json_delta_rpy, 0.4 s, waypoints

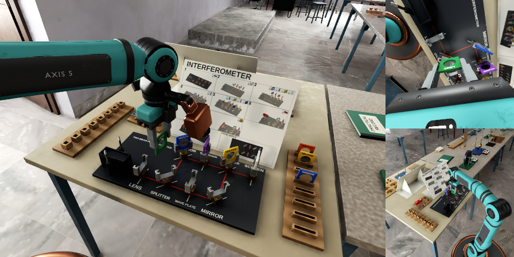R 538 -111 171, 1 -1 -100, 99 11 0, 49. Base. Camera 200 -468 580, 64 47 -61, 61 -79 3

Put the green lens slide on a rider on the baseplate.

{"arm": {"position": {"x": -41.0, "y": 50.7, "z": -29.5}, "rotation": {"roll": 0.5, "pitch": 0.2, "yaw": 10.0}, "grip": 0.35}}
